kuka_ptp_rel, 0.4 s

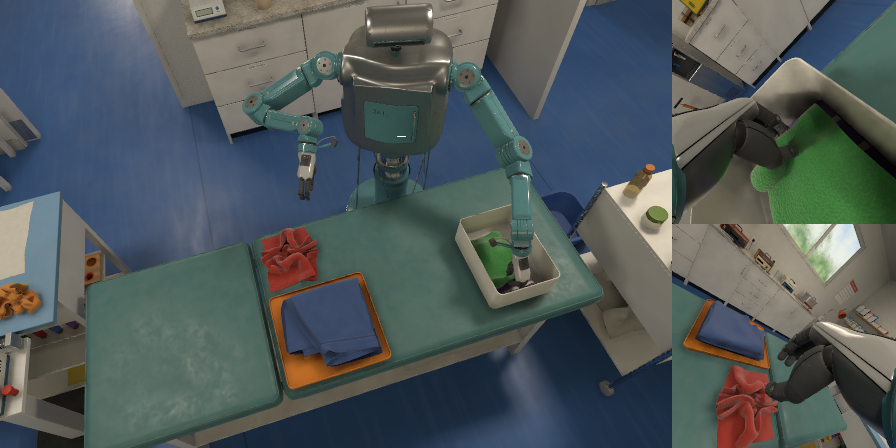R joints 48 59 -47 139 23 -82 64, 480 -233 983, 30 0 -95, 95 0 30, 40, tips 15 20 124, 21 74 125, 4 75 125. L joints 49 44 -37 53 43 -58 29, 575 498 764, -17 -9 -98, -86 -47 19, 4, tips 18 -38 123, 24 -57 125, 5 -58 125. Torso joints 292. Base. Camera 1376 148 2253, -52 -17 -84, -21 98 -7

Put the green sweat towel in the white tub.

R: GRIP(39.8)
L: PTP_REL {A1 0.01, A2 -0.17, A3 -0.04, A4 -0.31, A5 -0.25, A6 0.54, A7 0.00}
L: GRIP(0.0)
L: SET_thumb({thumb_x -1.2, thumb_y 7.8, thumb_z 4.9})
L: SET_index({index_x 0.7, index_y -5.6, index_z 3.3})
L: SET_middle({middle_x -0.6, middle_y -3.6, middle_z 2.0})
